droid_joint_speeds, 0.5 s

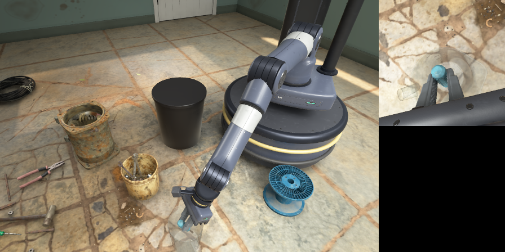R joints 17 95 29 -23 36 46, 726 -257 152, 29 -33 -90, -73 -68 1, 19. Torso joints 14. Camera 1074 -112 889, -72 -26 -64, -34 94 0

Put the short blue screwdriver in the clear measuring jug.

[0.00, 0.22, -0.25, 0.01, 0.02, -0.02, 1.00, 0.000]
